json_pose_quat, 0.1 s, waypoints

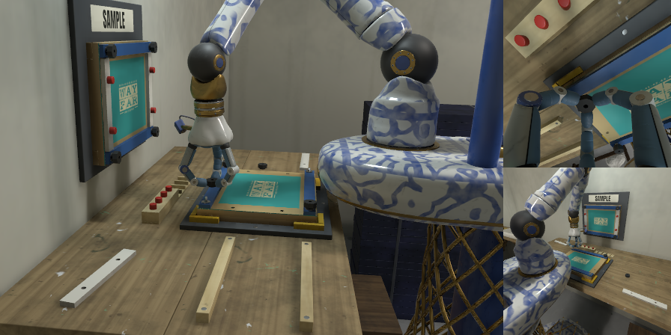R 445 96 74, -5 -2 -100, -89 -45 6, 21, tips 0 -20 132, 15 8 132, -15 9 132. Base. Camera 262 1056 384, 10 -96 -27, -99 -11 3
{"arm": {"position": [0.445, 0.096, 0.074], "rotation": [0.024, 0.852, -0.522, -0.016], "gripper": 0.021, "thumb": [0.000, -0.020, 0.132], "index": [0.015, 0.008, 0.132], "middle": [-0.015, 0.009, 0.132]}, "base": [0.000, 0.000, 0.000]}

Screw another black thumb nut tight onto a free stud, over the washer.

{"arm": {"position": [0.452, 0.121, 0.068], "rotation": [0.024, 0.915, -0.402, -0.014], "gripper": 0.006, "thumb": [0.000, -0.015, 0.129], "index": [0.008, 0.005, 0.128], "middle": [-0.009, 0.004, 0.128]}}
